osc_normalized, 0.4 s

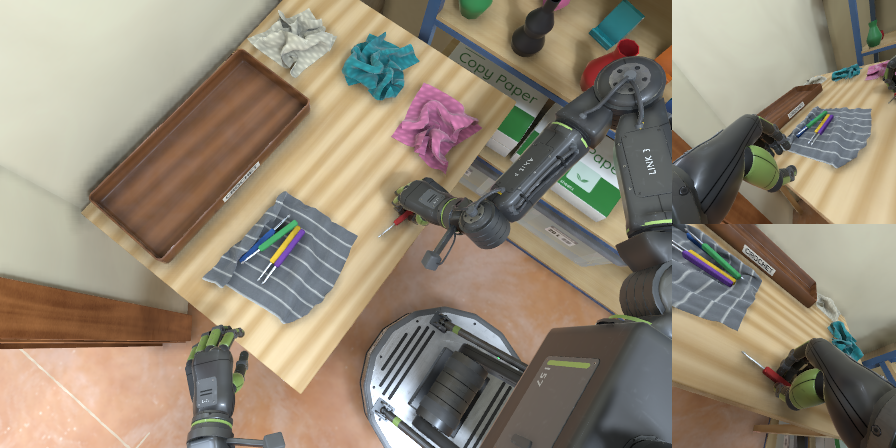R 401 -207 16, 6 -1 -100, 99 -15 6, 9, tips 16 38 123, 21 62 124, 4 61 125, -12 59 121, -28 60 109. L 500 196 110, 13 -43 -89, -76 53 -37, 24, tips 15 -27 124, 21 -66 126, 4 -67 125, -13 -67 122, -28 -69 109. Base. Camera 375 97 933, 14 -21 -97, -81 -59 1

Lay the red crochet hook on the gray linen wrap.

[0.000, -0.002, 0.032, 0.000, 0.000, 0.000, 1.00, 0.000, 0.008, -0.003, -0.005, -0.008, 0.005, 0.000, -0.007, -0.002, 0.000, 0.000, 0.000, 0.000, -0.006, 0.000, 0.000, 0.000, 0.000, 0.000, 0.000, 0.000, 0.49, 0.000, 0.000, 0.000, 0.000, 0.000, 0.000, 0.000, 0.000, 0.000, 0.000, 0.000, 0.000, 0.000, 0.000, 0.000, 0.000, 0.000, 0.000]
